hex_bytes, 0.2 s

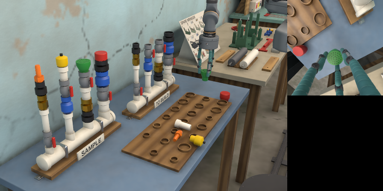R 336 644 1650, -1 100 0, -94 0 35, 52. Base. Camera 1504, 0 43 90, 100 0 0

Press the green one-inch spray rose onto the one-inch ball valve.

7FD8067E8800800800AAB800800800
